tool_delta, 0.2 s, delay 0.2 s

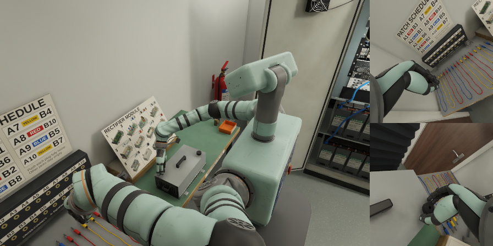R -146 874 853, 0 100 0, -22 0 -97, 35, tips 13 15 104, 20 63 105, 5 63 105. L -274 532 356, 0 100 0, 93 0 -38, 0, tips 13 -36 104, 20 -42 105, 5 -41 105. Base. Camera 995, -2 57 82, 100 4 0

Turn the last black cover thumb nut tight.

R500500500500500501495t500504500i500497500m500496500 L501500500t501497498i499502499m501502500 B500500500
